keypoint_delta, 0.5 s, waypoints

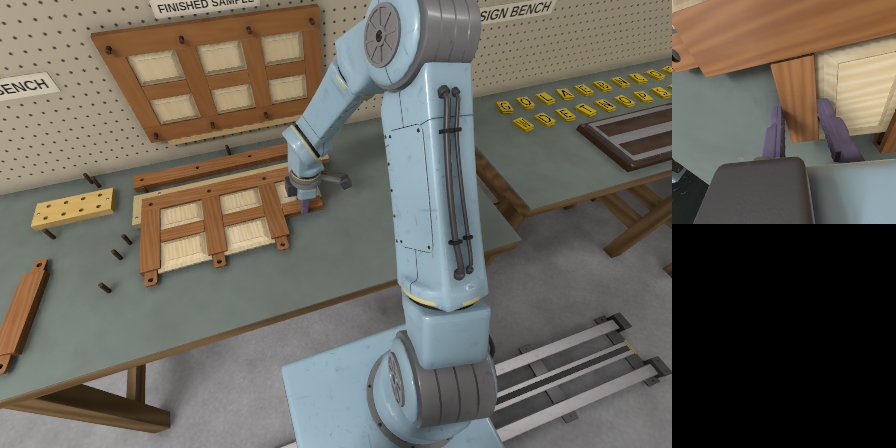R -77 608 499, -11 99 -5, -32 1 95, 33. Base. Camera 635, 0 80 59, 100 0 0

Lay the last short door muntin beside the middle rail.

R500500502504500485496500514
